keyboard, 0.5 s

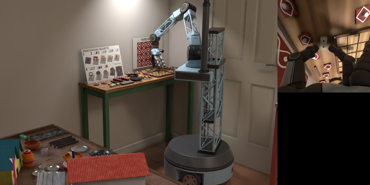R 166 715 3793, 2 100 -4, 47 -5 -88, 31, tips 0 -28 176, 30 125 157, 0 26 178, -30 125 157. Base. Camera 770, 0 25 97, 100 0 0

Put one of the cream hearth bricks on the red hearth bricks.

> f30 s1 x8 thumb 0 5 0 middle 0 -6 0
